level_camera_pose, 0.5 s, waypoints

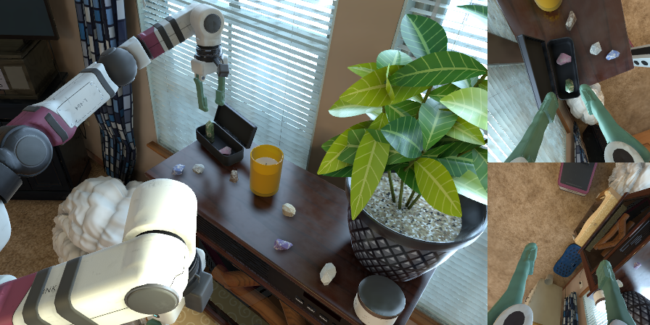R -72 500 248, 0 100 0, 37 0 93, 100. L -70 550 881, 3 99 -13, -74 -7 -67, 39. Camera 1769, 2 65 76, 100 -3 0
R482625312500600500537500593100 L482637470503599487426493433039

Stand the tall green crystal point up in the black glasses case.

L483637470503599487426494433070
